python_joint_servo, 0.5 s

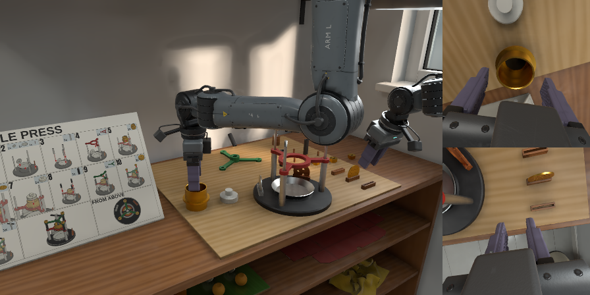R joints -26 26 -69 118 72 -52 -1, 146 -101 121, 37 0 -93, 0 -100 0, 30. L joints -10 -4 20 100 -8 -90 -133, 353 352 96, 0 0 -100, -87 50 0, 80. Torso joints 655. Base. Camera -400 716 505, 80 -48 -36, -51 -86 -1
right.servo_j([-0.449, 0.451, -1.201, 2.068, 1.257, -0.911, -0.026])
right.gripper.move(0.030)
left.servo_j([-0.168, -0.063, 0.356, 1.743, -0.143, -1.565, -2.314])
left.gripper.move(0.080)
torso.move(0.655)
base.move(0.000, 0.000, 0.000)

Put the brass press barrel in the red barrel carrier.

left.servo_j([-0.162, -0.044, 0.334, 1.651, -0.142, -1.484, -2.292])
